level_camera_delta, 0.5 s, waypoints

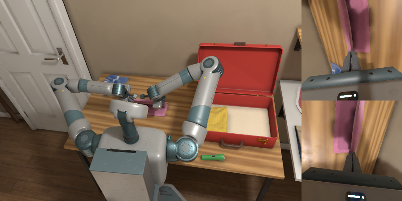R -60 1209 1137, 13 86 50, 20 -51 83, 3. L -266 1213 1190, 13 86 50, -21 52 -83, 5. Base. Camera 2050, -8 72 69, 99 11 0

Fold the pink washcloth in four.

R494534477514500497499 L494532478514500496502 B500500500
